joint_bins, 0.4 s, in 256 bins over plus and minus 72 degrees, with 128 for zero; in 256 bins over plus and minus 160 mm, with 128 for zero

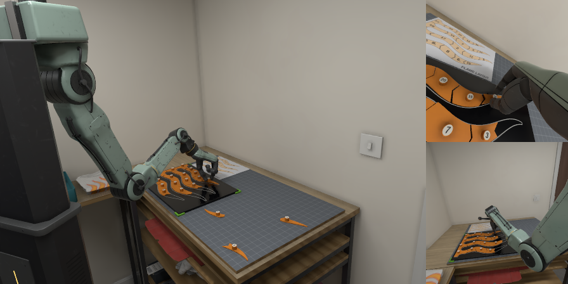R joints 5 17 93 -26 -81 41, 667 -129 49, 2 -2 -100, 66 -75 3, 2, tips 20 41 148, 21 70 150, 8 53 81, -13 50 72. Torso joints 695. Base. Camera -531 -688 628, 88 38 -29, 38 -92 -7

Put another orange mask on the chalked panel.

128 128 127 128 129 128 0 128 128 128 128 128 128 128 128 128 128 128 128 128 128 128 128
